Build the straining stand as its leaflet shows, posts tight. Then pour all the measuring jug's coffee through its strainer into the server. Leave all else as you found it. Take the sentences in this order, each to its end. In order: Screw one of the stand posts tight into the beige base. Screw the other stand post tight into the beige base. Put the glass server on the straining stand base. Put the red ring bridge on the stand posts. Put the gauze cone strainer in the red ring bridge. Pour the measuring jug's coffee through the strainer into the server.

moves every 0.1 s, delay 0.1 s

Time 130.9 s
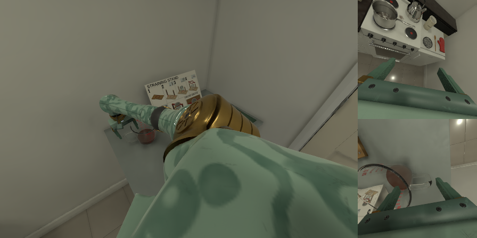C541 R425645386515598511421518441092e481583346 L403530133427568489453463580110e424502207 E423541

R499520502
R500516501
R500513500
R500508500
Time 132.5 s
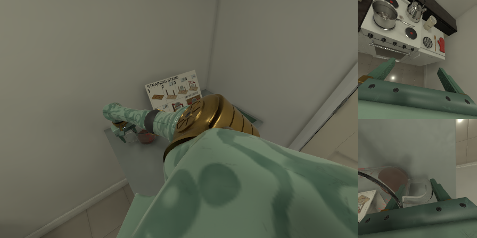C541 R425657386515598511420518442066e476584342 L403530133427568489453463580110e424502207 E423541

R501488500
R501476500500501500500
R503462502501503500500
R507455502502506500500
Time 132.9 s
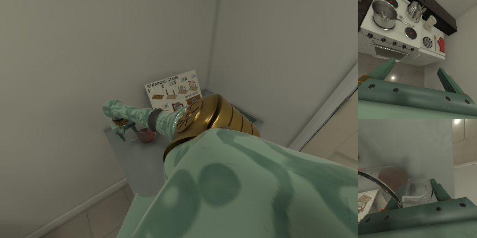C541 R425652386513599509419516443066e478584343 L403530133427568489453463580110e424502206 E423541

R513450504502508502500
R518452506502510504500e531491518
R523458509502512507500e539489519
R526462511501513510500e544487518
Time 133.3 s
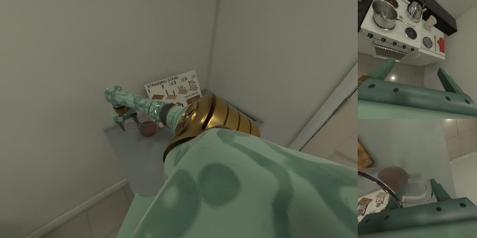C541 R429636387510599508412512453066e489582349 L403530133427568489453463580110e424502207 E423541

R528464511500512511500e546484515
R529465512500512510500e545481513
R531465512500512509500e544480510
R531466512500511509500e541483505
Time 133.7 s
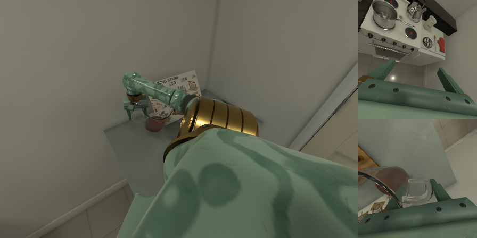C541 R440624391493600505404494471066e509577355 L403530133427568489453463580110e424502207 E423541

R533465513499511511500e540491498
R536466514498511512500e535501492
R538467514497511513500e530507489
R538468515497510513500e525508488
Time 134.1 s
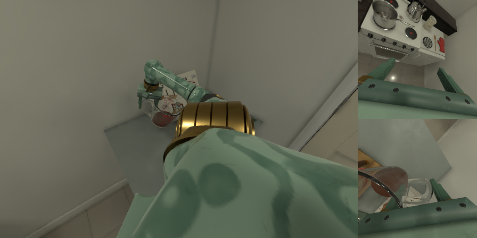C541 R453612397475597504404476488066e525575354 L403530133427568489453463580110e423502207 E423541

R532473513497509511500e518506490
R527476511498507509500e513503493
R518482507499505506500e509501496
R511487504500503503500e506499498
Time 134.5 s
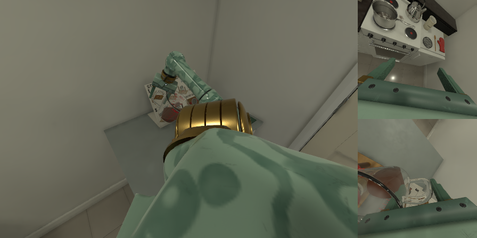C541 R468602403457590504410457503066e533579349 L403530133427568489453463580110e423502207 E423541

R506492501500502501500e503498500
Re502497501
R501496499
R501496499500500498500
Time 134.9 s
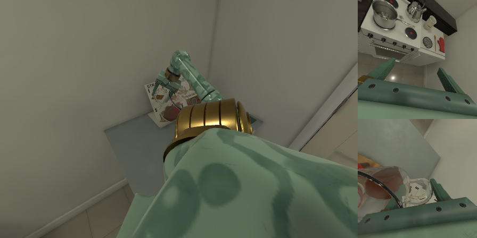C541 R469600404454589505411454505066e534580348 L403530133427568489453463580110e423502207 E423541

R501496499500500497500
hold
hold
R501496499500500498500
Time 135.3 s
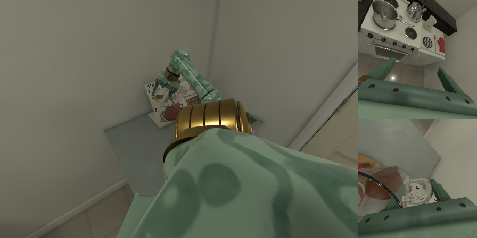C541 R469600404455589505411455505066e534579349 L403530133427568489453463580110e424502207 E423541

hold
hold
hold
hold
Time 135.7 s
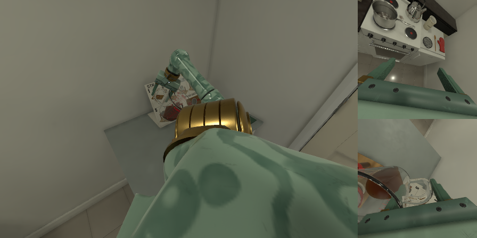C541 R469600404455589504411455505066e534579349 L403530133427568489453463580110e424502207 E423541

hold
hold
R502496499
R503496499500500500500
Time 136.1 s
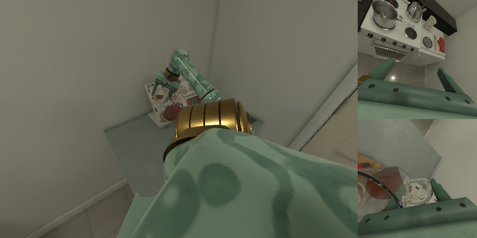C541 R469600404455589504411455505066e534579349 L403530133427568489453463580110e424502207 E423541

R505495498500500502500
R506494498500500503500
R507494498501500503500
R507494498501500504500
